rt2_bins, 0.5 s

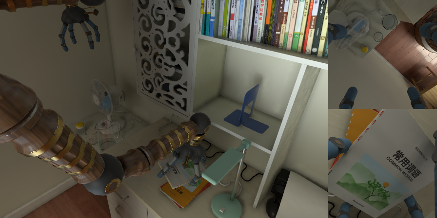R 680 -178 136, -4 20 -98, 30 94 18, 138, tips 0 -81 179, 123 0 175, 0 76 179, -117 0 177. L 636 513 574, 5 -7 -100, 1 -100 7, 165, tips 0 94 179, 91 0 179, 0 -91 179, -91 0 179. Camera 99 -636 931, 59 60 -54, 71 -71 0

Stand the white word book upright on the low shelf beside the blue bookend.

0 114 142 189 183 162 56 94 128 128 128 128 128 128 128 128 128 128 128 128 131 30 129 105 113 133 83 128 117 128 114 128 128 128 142 128 142 128 128
